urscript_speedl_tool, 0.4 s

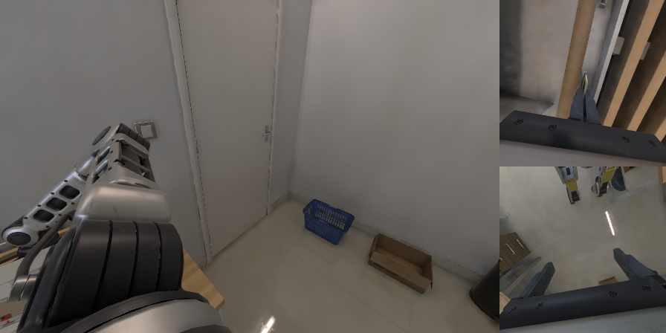R 295 158 -20, 0 100 0, -57 0 82, 110. L -511 497 274, -5 100 -6, -72 1 69, 2. Base. Head 55 25. Camera 562, 0 42 91, 100 0 0

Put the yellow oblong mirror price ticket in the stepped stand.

speedl(in_tool([0.000, 0.000, 0.000, 0.00, 0.00, 0.00]), a=5) # right
rq_move(0) # right
speedl(in_tool([-0.005, 0.002, 0.010, -0.01, -0.02, 0.00]), a=5) # left
rq_move(255) # left
set_base([0.000, 0.000, 0.000])
set_head([0.00, 0.00])
